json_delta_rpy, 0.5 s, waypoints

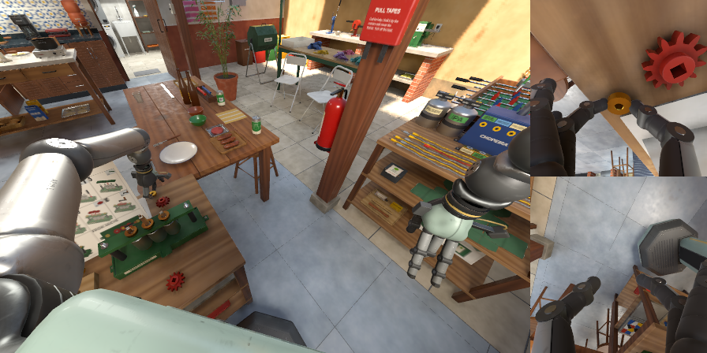R 415 -317 232, 1 0 -100, -99 17 0, 46, tips 0 -33 145, 23 100 131, 0 31 147, -23 101 131. L 532 655 22, -7 21 -97, -94 -33 0, 25, tips 0 22 144, 23 -83 143, 0 -20 146, -23 -83 143. Base. Camera 134 18 678, 68 15 -72, 22 -98 0

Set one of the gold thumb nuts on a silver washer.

{"right": {"position": {"x": 0.1, "y": 0.3, "z": 0.0}, "thumb": {"thumb_x": 0.0, "thumb_y": -0.2, "thumb_z": 0.0}, "index": {"index_x": 0.0, "index_y": 2.6, "index_z": -2.6}, "middle": {"middle_x": 0.0, "middle_y": 0.1, "middle_z": -0.1}, "ring": {"ring_x": 0.0, "ring_y": 2.6, "ring_z": -2.5}}, "left": {"position": {"x": 6.9, "y": -31.2, "z": 51.0}, "rotation": {"roll": -0.1, "pitch": 0.1, "yaw": 0.5}, "grip": 0.08, "thumb": {"thumb_x": 0.0, "thumb_y": -22.2, "thumb_z": -8.8}, "index": {"index_x": 0.0, "index_y": 1.1, "index_z": 0.6}, "middle": {"middle_x": 0.0, "middle_y": 31.4, "middle_z": -15.3}, "ring": {"ring_x": 0.0, "ring_y": 1.1, "ring_z": 0.6}}}
